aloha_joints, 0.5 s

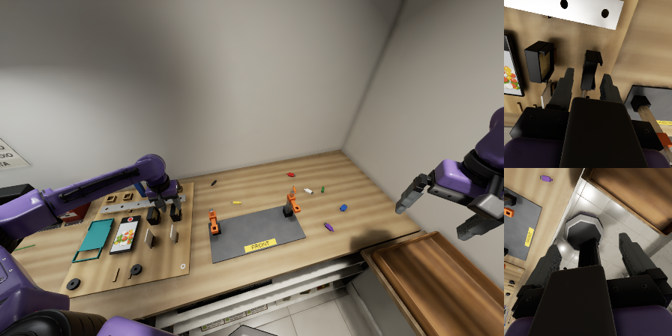R joints 157 63 47 115 80 120 -158, 406 -288 357, 0 0 -100, -34 -94 0, 94. L joints 94 80 73 105 -65 -93 77, 454 417 92, 0 0 -100, 41 -91 0, 44. Torso joints 822. Base. Camera 130 19 683, 71 17 -69, 23 -97 0
[1.648, 1.403, 1.270, 1.834, -1.132, -1.618, 1.336, 0.47, 2.737, 1.102, 0.824, 2.008, 1.401, 2.095, -2.757, 1.00, 0.822, 0.000, 0.000, 0.000]

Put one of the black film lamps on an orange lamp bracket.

[1.615, 1.386, 1.239, 1.819, -1.190, -1.532, 1.318, 0.47, 2.737, 1.102, 0.824, 2.008, 1.401, 2.095, -2.756, 1.00, 0.822, 0.000, 0.000, 0.000]
